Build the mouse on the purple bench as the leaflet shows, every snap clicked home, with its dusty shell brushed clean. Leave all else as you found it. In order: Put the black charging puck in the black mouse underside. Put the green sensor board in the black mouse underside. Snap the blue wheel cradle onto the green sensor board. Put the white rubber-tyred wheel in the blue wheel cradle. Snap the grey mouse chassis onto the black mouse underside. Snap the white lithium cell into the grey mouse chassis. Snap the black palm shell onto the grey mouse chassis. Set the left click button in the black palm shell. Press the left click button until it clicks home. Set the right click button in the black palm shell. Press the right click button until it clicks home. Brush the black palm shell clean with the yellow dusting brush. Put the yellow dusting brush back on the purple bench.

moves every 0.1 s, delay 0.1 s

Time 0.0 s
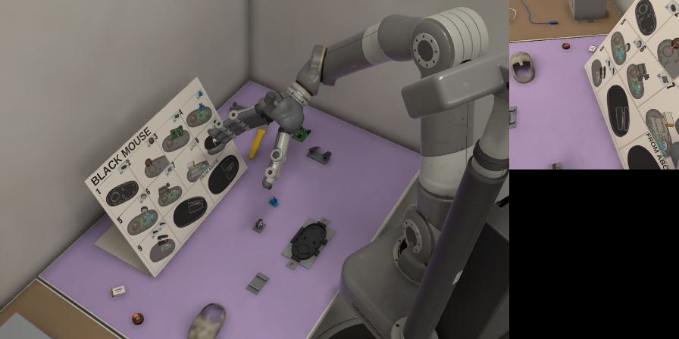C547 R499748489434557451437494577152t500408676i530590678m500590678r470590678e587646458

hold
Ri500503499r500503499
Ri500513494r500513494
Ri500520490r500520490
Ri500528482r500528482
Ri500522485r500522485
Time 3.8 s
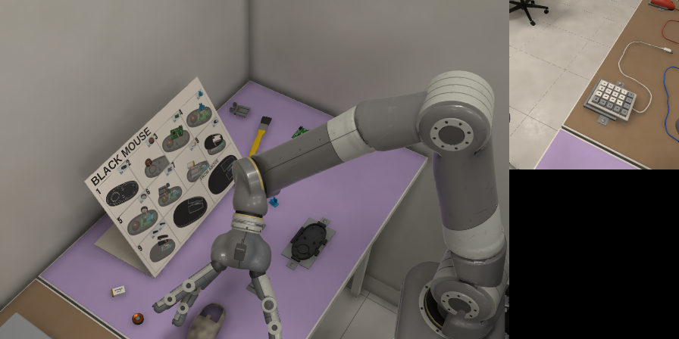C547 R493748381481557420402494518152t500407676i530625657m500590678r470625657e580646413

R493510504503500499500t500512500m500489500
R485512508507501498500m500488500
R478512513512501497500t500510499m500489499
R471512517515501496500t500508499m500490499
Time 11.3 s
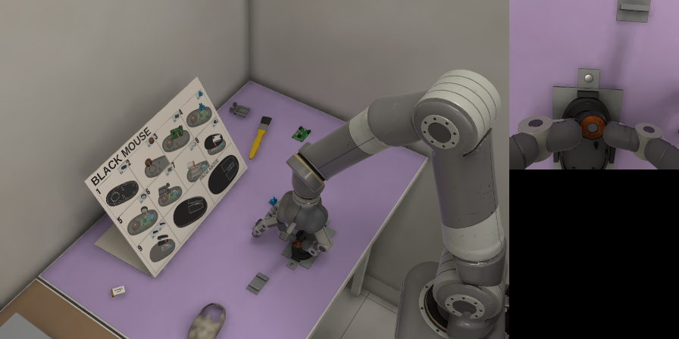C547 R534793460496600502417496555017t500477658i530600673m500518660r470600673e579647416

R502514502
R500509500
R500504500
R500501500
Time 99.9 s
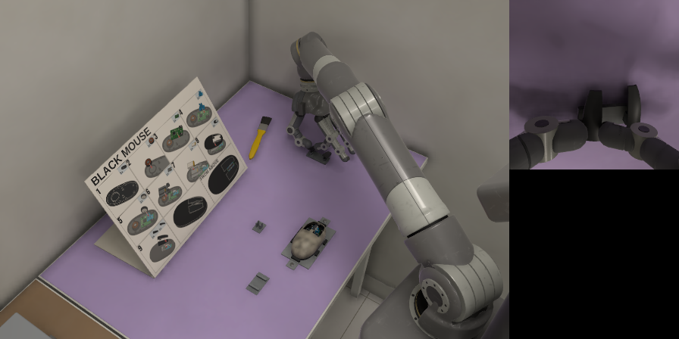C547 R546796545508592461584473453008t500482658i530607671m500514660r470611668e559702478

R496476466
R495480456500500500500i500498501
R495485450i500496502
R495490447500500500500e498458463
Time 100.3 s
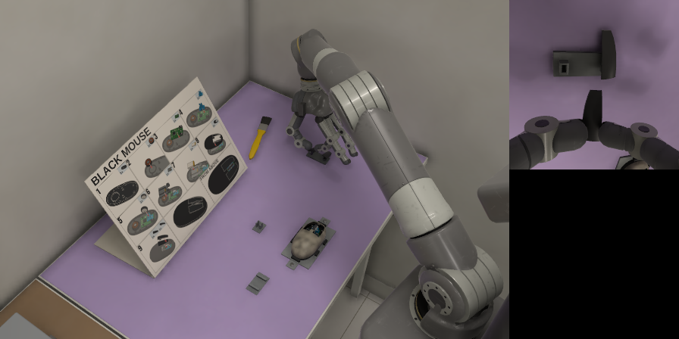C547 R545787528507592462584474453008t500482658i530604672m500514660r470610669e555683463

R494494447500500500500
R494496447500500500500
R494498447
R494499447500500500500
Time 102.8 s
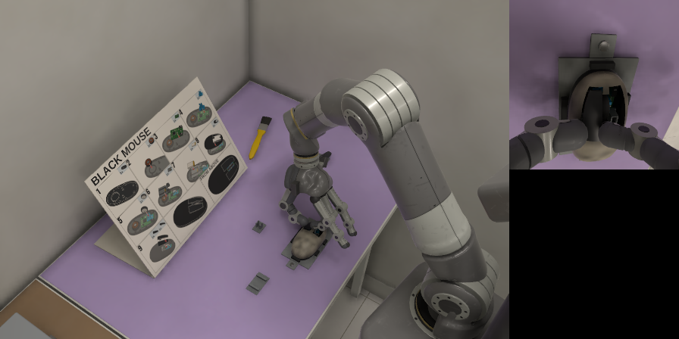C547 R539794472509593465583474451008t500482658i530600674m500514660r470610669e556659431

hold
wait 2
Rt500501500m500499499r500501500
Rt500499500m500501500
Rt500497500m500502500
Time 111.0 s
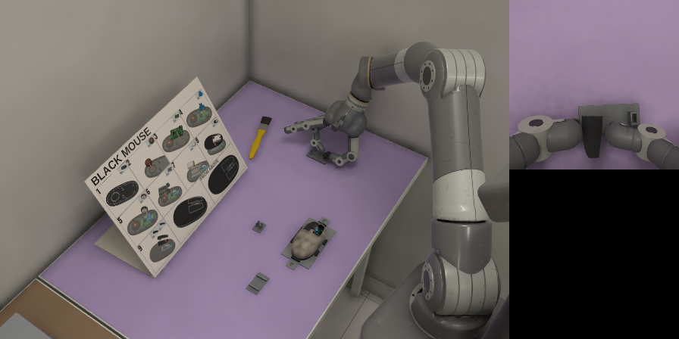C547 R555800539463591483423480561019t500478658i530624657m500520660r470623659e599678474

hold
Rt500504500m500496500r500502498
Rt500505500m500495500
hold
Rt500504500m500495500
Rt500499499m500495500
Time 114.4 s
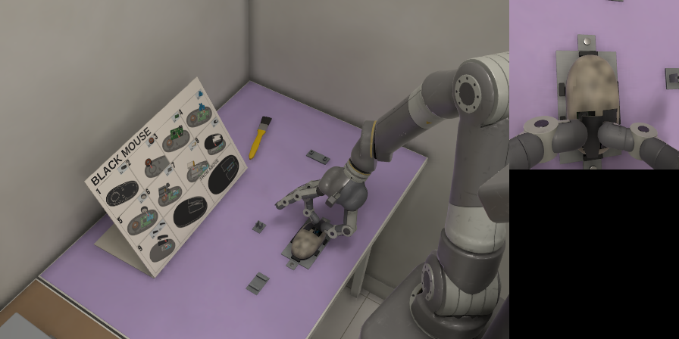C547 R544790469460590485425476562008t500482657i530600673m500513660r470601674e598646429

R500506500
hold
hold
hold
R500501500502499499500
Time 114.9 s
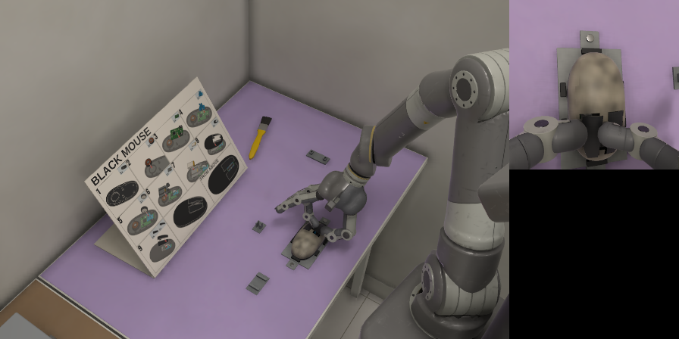C547 R544792469460590485425476562008t500482657i530600673m500513660r470601674e598647431

R499502500506498497500
R499502500506497496500
hold
R500502501
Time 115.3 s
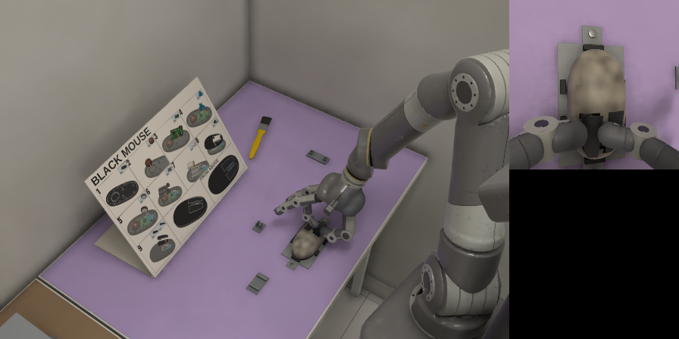C547 R544793469463593490422476558008t500482657i530600673m500513660r470601674e597646429

R500504500
R500504500
R500503500
R500502500
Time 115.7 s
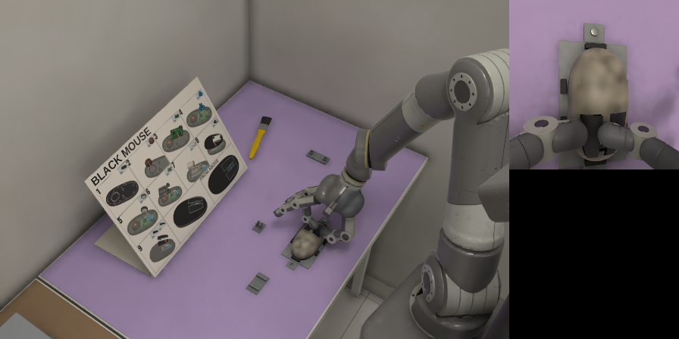C547 R544794469464593490422476558008t500482657i530600673m500513660r470601674e596647431

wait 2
Rt500501500m500498499
Rt500500499m500499500
Rt500498500m500502500
Rt500497500m500503500
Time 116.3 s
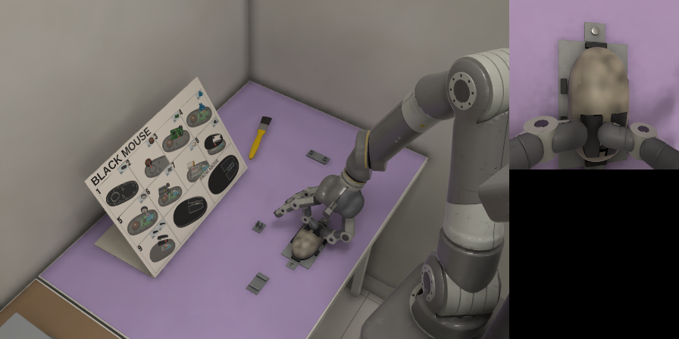C547 R544794469464593490422476558008t500482657i530600673m500513660r470601674e596647431

Rt500496500m500505500
hold
Rt500497500
Rt500497501
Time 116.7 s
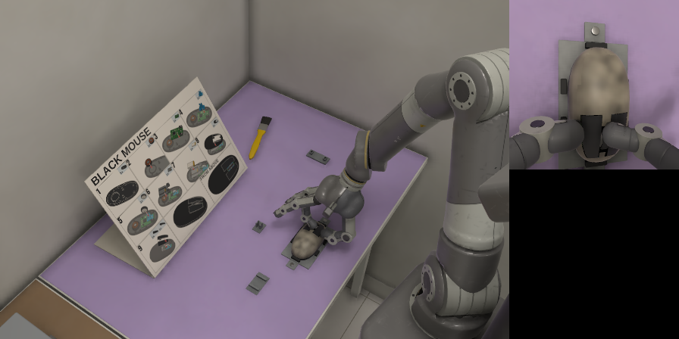C547 R544795469464593490422476558017t500478657i530600673m500518660r470601674e596647431

Rt500499501i500506497m500501500r500506497
Rt500501500i500510494r500510494
Rt500501500i500510494r500510494
hold
hold
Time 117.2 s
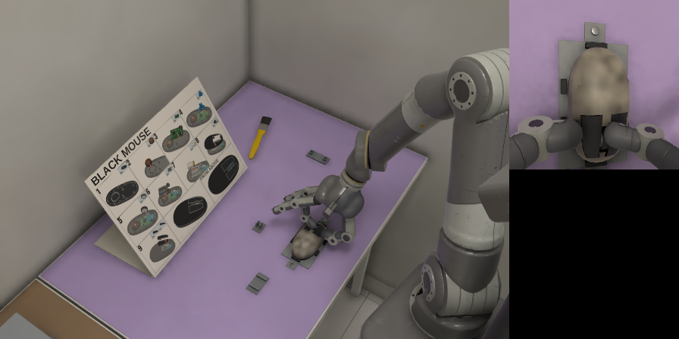C547 R544795469464593490422476558018t500478657i530610668m500519660r470610668e596647431

R500496500
R498492501
R492492504i500506496r500506496
R488496506i500510493r500510493
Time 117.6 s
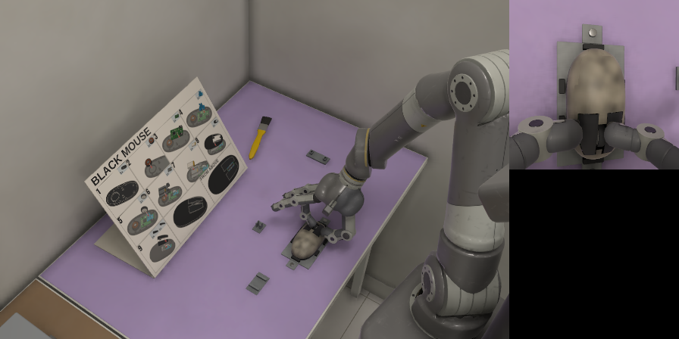C547 R542792470464593490422476558018t500478657i530612667m500519660r470612667e596646429

R490500505i500511492r500510492
R495502503i500508494r500507494
R499506501i500504496r500504497
R500509500i500502498
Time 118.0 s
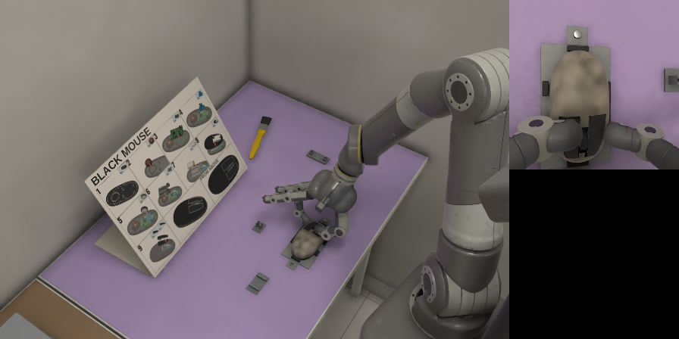C547 R540793471464593490422476558016t500479655i530622659m500519660r470621660e595647431

R499511501t500500502i500502498r500505496
R499513501t500498504i500505496r500502498
R498513502t500497506
R497513503i500502498r500501499
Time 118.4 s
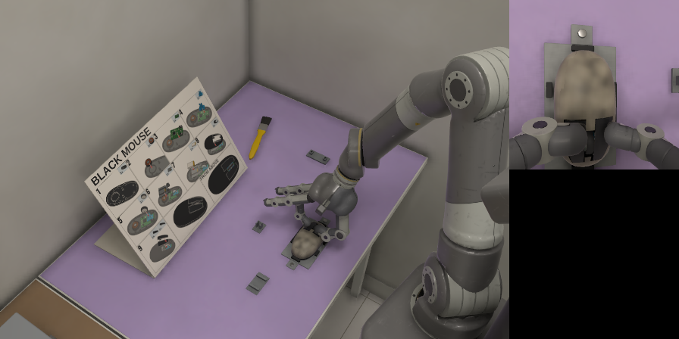C547 R541795470464593489422477558013t500483651i530625657m500519660r470622660e595648433

Rt500494509
R496510504t500492511
R496503504t500491512m500500501
R497497504t500490513r500502498
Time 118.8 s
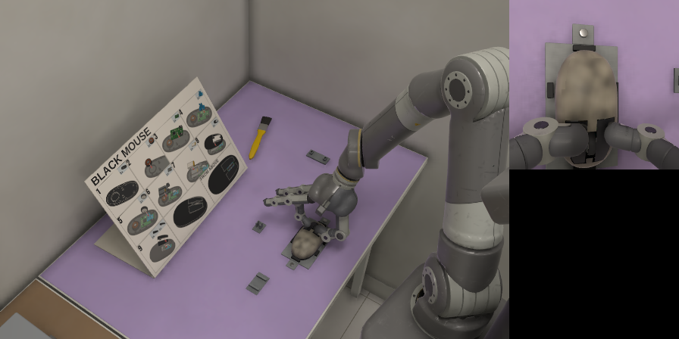C547 R540794471465593490422477558015t500481655i530624657m500519660r470623658e595648432

R497494502t500489512
R498494501
R499496500
Rt500495503
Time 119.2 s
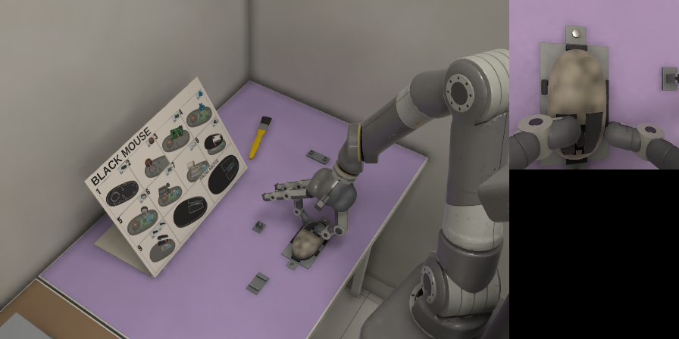C547 R540791472464593490422476558022t500474664i530624657m500519660r470623659e595647429

Rt500497501
Rt500498500
R500500499t500496499m500503500
R498496503501499499500t500496498m500504500
R495491510502498497500t500497497
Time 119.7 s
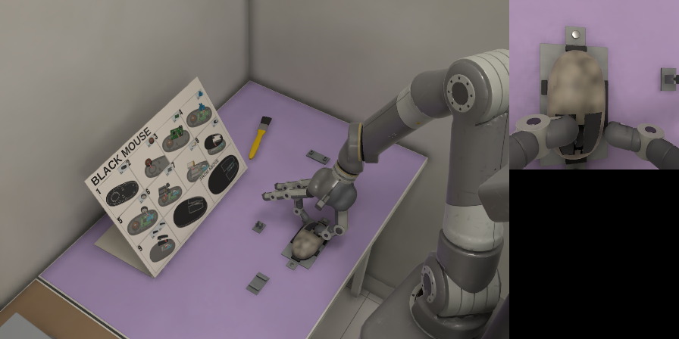C547 R540791472464593490422476558025t500472663i530624657m500520661r470623659e595647429

R491488521503496495500t500502496
R487489532504494493500t500504496
R485491541504493492500
R486494547505492491500r500503497
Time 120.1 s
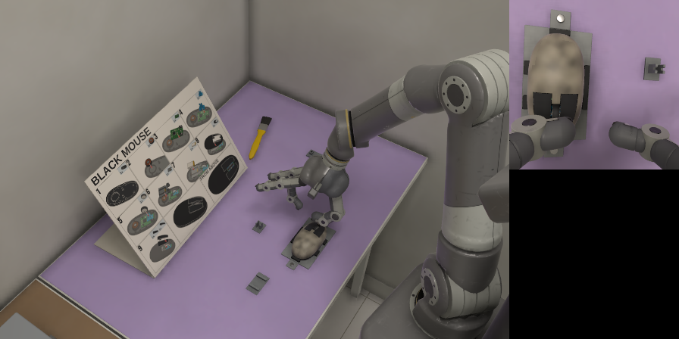C547 R535786482473596492416480550027t500473659i530624657m500523661r470623659e591648433

R489496550505492491500
R493497550504493492500
R499499550503494493500
R504500550503495494500e491518528
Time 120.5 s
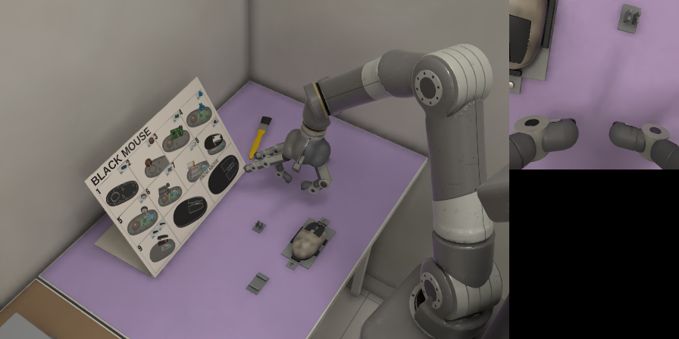C547 R531784505486599495409489539025t500475658i530624657m500523661r470622659e583655445

R507501550503495495500e494519528
R509502550503496495500e494520527
R509504549502497496500
R506505549502497496500
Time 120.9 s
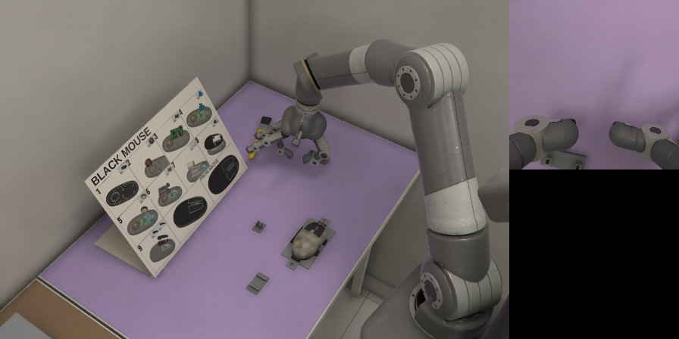C547 R534785527494600498406495533025t500475658i530624657m500523661r470622659e580665458

R498506548502497497500
R487508545502497497500
R472510534
R459511521501499499500
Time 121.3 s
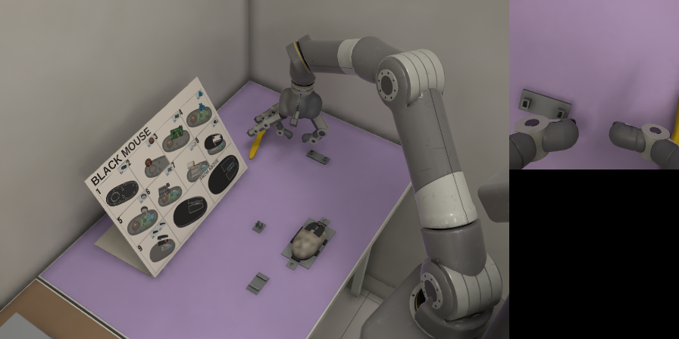C547 R532788547499600499404500529025t500475658i530624657m500523661r470622659e573679470

R454510510
R456510503
R463510499
R471509498
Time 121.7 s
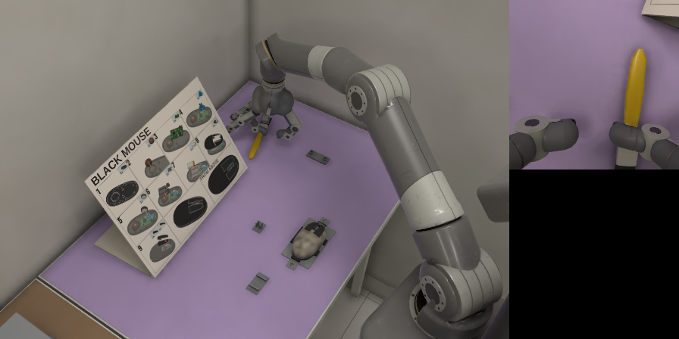C547 R513793551500600499404501528025t500475658i530624657m500523661r470622659e562691474

R480509498
R488509499
R495508499
R499504500
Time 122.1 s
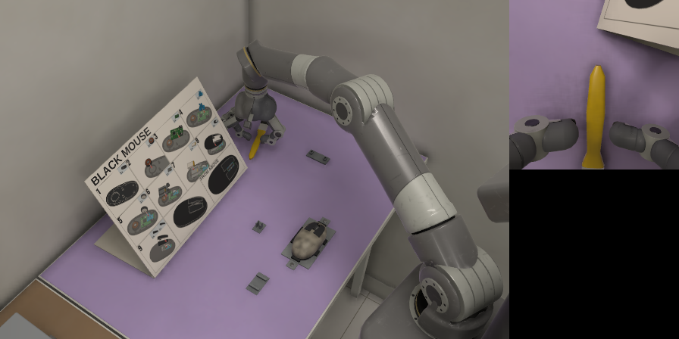C547 R505797551500600500404500528025t500475658i530624657m500523661r470622659e558696474

R500502500
hold
hold
hold
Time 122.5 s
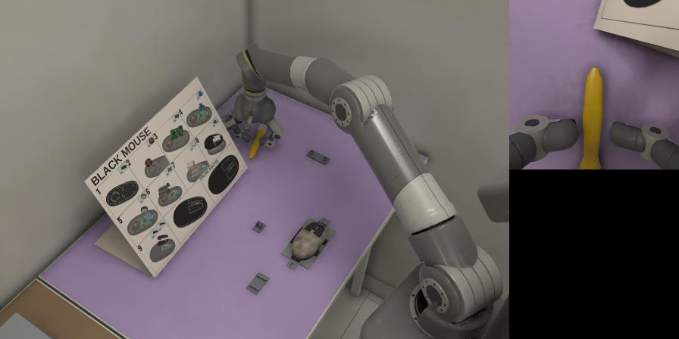C547 R505798551500600500404500528025t500475658i530624657m500523661r470622659e558696474

R500504500
R500508500
R500510500500499500500
R500509500
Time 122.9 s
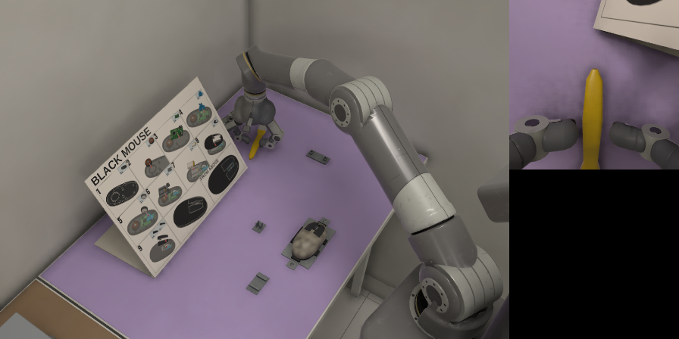C547 R505800551500600500404500527025t500475658i530624657m500523661r470622659e558697475

R501507499
R500505499
R500504500
hold
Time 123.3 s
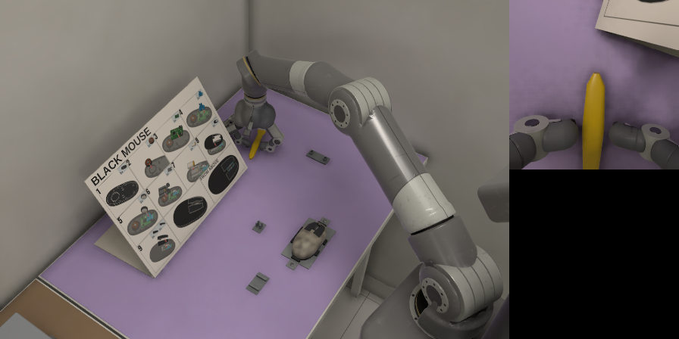C547 R505803550500600500404500527025t500475658i530624657m500523661r470622659e558698475

R500501500
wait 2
R500501500t500504500m500495500r500502498
R500502500
R500503500t500504500m500495500
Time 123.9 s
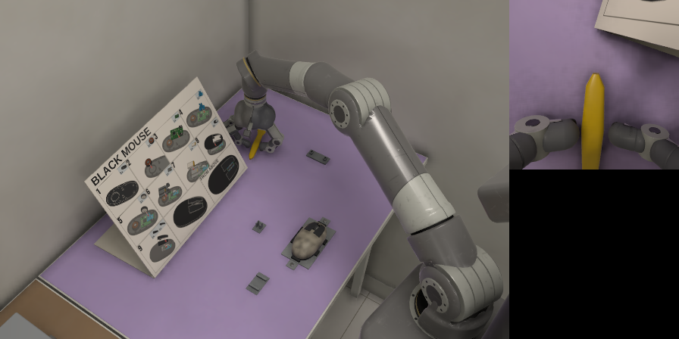C547 R505803550500600500404500527019t500477658i530624657m500519660r470622660e558698475

R500504500t500504500m500495500
Rm500495500
Rt500503500m500495500
Rt500499499m500498499
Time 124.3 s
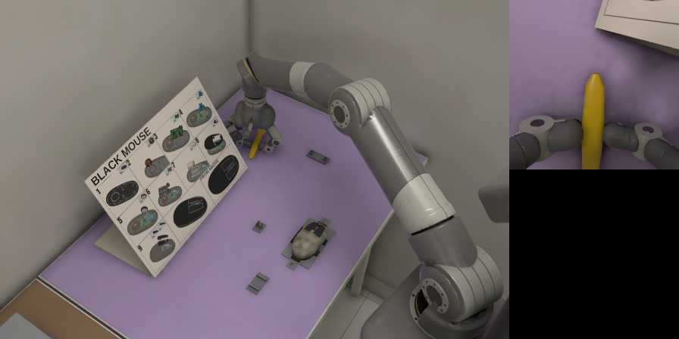C547 R505803551500600500404500527015t500479658i530624657m500517660r470621660e558698475

Rt500501499i500496504m500496498r500500499
R501503500t500503498i500493506m500493496r500496503
Ri500493506m500494497r500493506
Rt500503500i500492506m500496499r500493505
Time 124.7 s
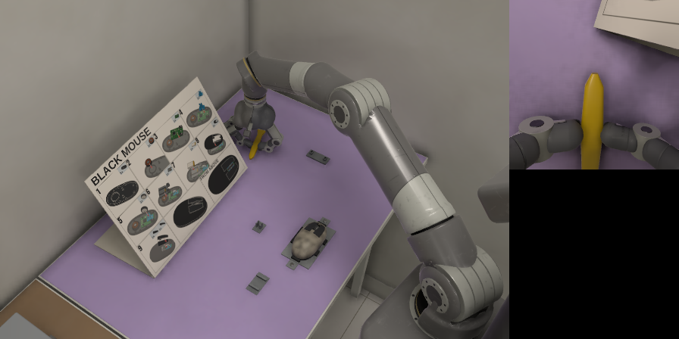C547 R505803551499600500404499527013t500479657i530620661m500515658r470619662e558698475

R501503499i500492506r500495504
hold
hold
R501494500i500494504r500497502
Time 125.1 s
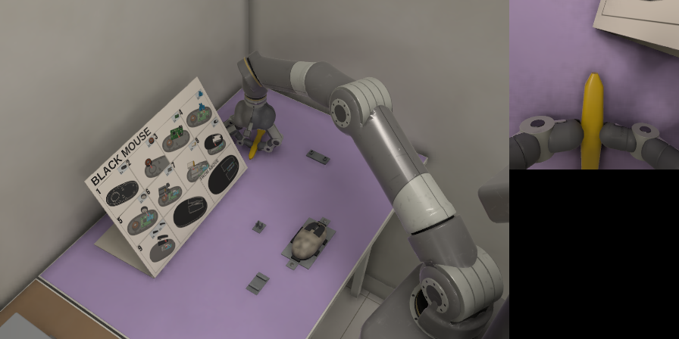C547 R504803551498600500404498527012t500479657i530617664m500515659r470617663e558698475

R503487499
R509477498t500504499i500495503m500496499
R517469497t500504498i500494503m500495498r500496503
R527465495t500504498i500493504m500494497r500493505
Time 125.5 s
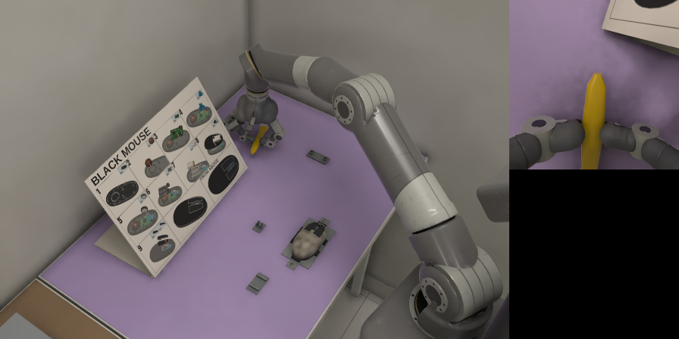C547 R509794550499600500404499527011t500480657i530609669m500515660r470614666e561691473

R534467491t500505498i500492505m500492496r500492505
R537469487499501500500i500493504
R538470483i500492504r500495503
R535471478499502501500i500494503r500494503
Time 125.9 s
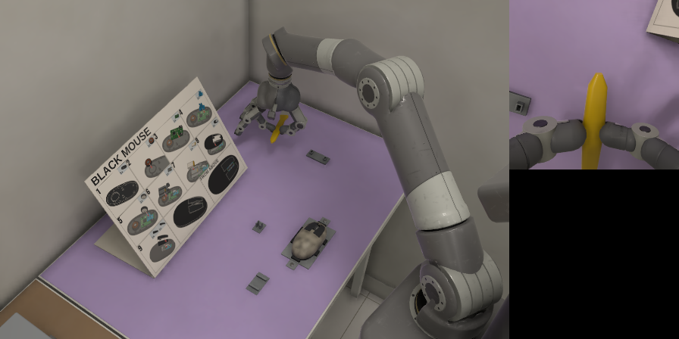C547 R525780545499600500404499528010t500481657i530600674m500515660r470606671e572675465

R528471471498503502500
R515473463497503503500i500497501r500495502
R503476458497504504500i500498501r500495502
R493480455496506504500r500495502
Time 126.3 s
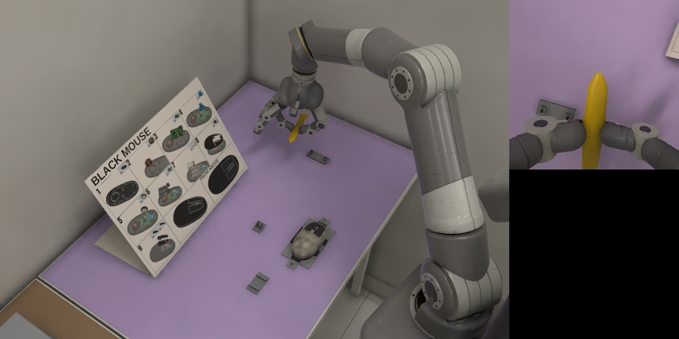C547 R532768529493600498406495533010t500481657i530595676m500515660r470599674e581660452

R487483454495507505500
R482486455494508507500
R481488455494509508500
R482490454493510508500
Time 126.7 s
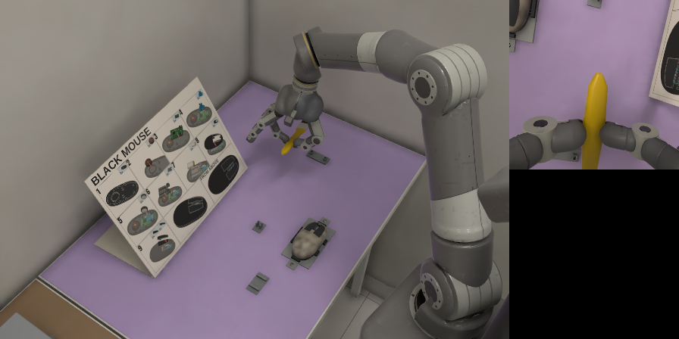C547 R525761507481598492412487547010t500481657i530595676m500515660r470596676e585652439

R483492453491511509500
R486494452489512511500
R491496452488513512500
R495498451486515513500
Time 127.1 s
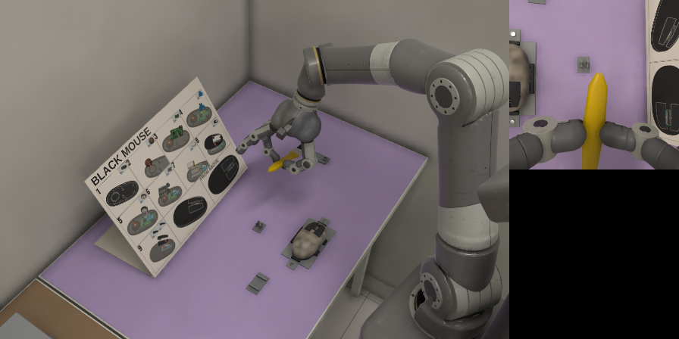C547 R520759488466593483423483562010t500481657i530595676m500515660r470596676e590647427

R498500451483516514500
R502502454482516514500
R505505458481515513500
R505507465482512511500
